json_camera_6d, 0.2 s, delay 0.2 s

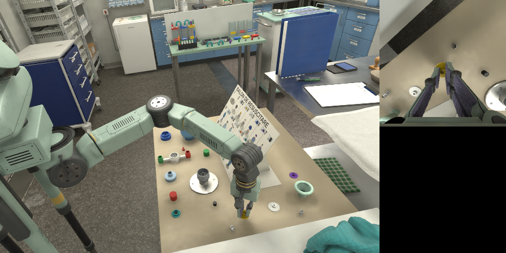R 189 290 814, 10 82 57, -90 -17 41, 11. Base. Camera 767, -10 -82 -57
{"arm": {"position": [0.189, 0.290, 0.814], "rotation": [-0.432, 0.551, -0.714, -0.896, -0.171, 0.410], "gripper": 0.011}, "base": [0.000, 0.000, 0.000]}

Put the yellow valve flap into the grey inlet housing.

{"arm": {"position": [0.126, 0.217, 0.861], "rotation": [-0.265, 0.570, -0.778, -0.960, -0.079, 0.269], "gripper": 0.008}, "base": [0.000, 0.000, 0.000]}
